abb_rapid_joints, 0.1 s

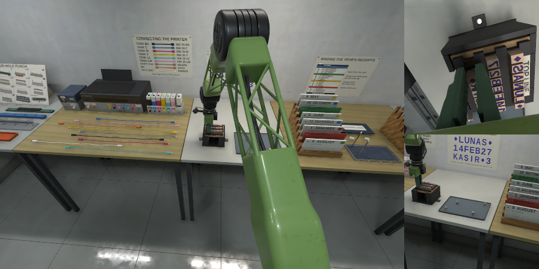R joints -15 49 94 0 37 -74, 894 224 87, 0 0 -100, 100 -1 0, 13. Torso joints 643. Base. Camera 25 201 794, 76 5 -64, 7 -100 0
MoveAbsJ [-15.1,48.5,94.1,-0.3,37.5,-74.3], vmax, fine, tool0;
g_MoveTo 12.7;
Set_torso [643.3];
Set_base [0.0,0.0,0.0];

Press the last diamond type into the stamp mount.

MoveAbsJ [-15.1,49.0,94.1,-0.3,36.9,-74.3], vmax, fine, tool0;
g_MoveTo 0.0;
